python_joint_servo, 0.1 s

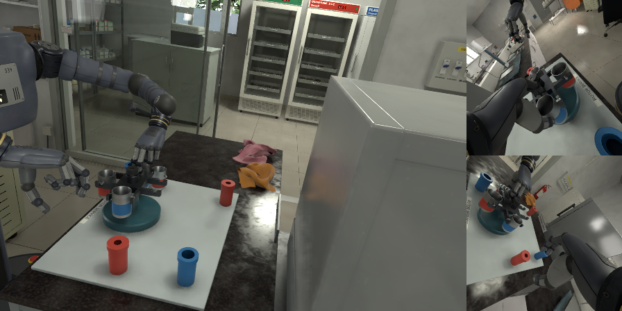R joints 51 74 -44 115 90 -49 -25, 526 -270 227, 34 6 -94, 53 81 24, 52, tips 15 13 124, 24 80 125, 6 80 125, -10 40 66, -21 39 59. L joints 71 43 -75 95 106 -57 -42, 518 74 136, -1 -15 -99, -9 98 -15, 43, tips 15 -17 125, 24 -76 125, 6 -75 125, -10 -43 56, -22 -42 50. Torso joints 684. Camera 935 -724 599, -16 90 -40, 97 23 13
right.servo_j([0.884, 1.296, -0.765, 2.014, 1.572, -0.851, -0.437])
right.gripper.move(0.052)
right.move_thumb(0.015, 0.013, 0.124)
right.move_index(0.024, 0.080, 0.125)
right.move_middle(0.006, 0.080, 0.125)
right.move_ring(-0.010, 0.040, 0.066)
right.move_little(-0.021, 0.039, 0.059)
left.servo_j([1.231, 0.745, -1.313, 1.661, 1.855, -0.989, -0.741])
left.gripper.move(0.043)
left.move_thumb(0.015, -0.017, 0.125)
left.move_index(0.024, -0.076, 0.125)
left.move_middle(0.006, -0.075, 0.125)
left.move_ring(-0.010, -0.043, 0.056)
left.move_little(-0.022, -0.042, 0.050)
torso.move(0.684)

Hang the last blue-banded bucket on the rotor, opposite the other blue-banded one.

left.move_thumb(0.015, -0.016, 0.125)
left.move_index(0.024, -0.077, 0.125)
left.move_middle(0.006, -0.076, 0.125)
left.move_little(-0.021, -0.041, 0.051)
